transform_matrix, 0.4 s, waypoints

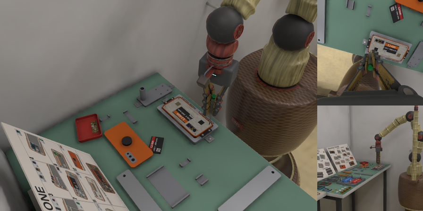R 431 81 943, 1 0 -100, 44 -90 1, 10. Base. Camera 843 512 1567, -33 -61 -72, -86 51 -4
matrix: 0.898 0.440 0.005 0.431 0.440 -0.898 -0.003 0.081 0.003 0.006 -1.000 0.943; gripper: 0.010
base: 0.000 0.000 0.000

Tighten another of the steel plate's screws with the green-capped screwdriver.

matrix: 0.508 0.861 -0.001 0.431 0.861 -0.508 0.003 0.080 0.002 -0.003 -1.000 0.948; gripper: 0.000
